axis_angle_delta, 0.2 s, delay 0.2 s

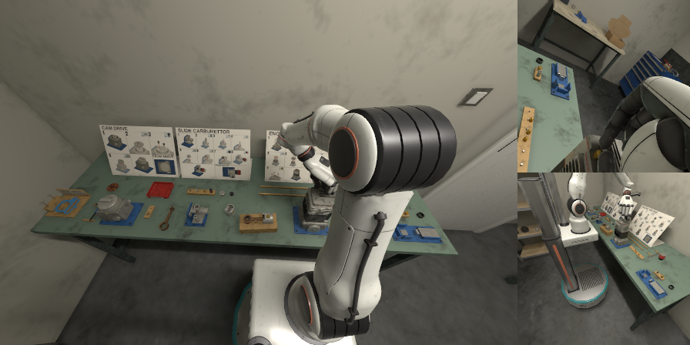R 447 -107 1038, -13 -21 -97, -44 -86 25, 0, tips 19 54 154, 27 77 156, 10 64 89, -15 60 80, -31 59 72. Base. Head 3 49. Camera 20 161 1634, 65 3 -76, 5 -100 0

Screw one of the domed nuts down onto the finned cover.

position: 0.1 -0.1 0.5; rotation: 0.46 -0.09 0.88 35.8; gripper: 0.9; thumb: 0.6 -1.0 0.0; index: -0.2 0.9 0.0; middle: 0.0 -0.3 1.3; ring: 0.1 -0.2 0.8; little: 0.0 -0.3 0.7
base: 0.0 0.0 0.0
